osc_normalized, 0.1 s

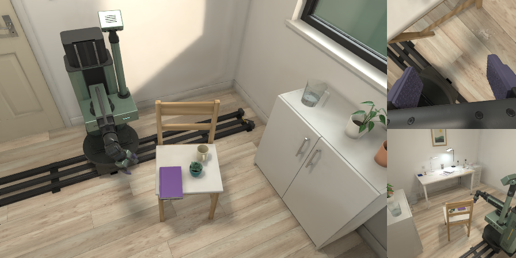R 531 64 584, 3 40 -92, 79 -58 -22, 94. Base. Camera 1473 -25 1870, -61 31 -73, 40 91 6

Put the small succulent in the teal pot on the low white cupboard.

[0.054, 0.135, 0.002, 0.007, -0.031, 0.059, -1.00, 0.000, 0.000, 0.000]
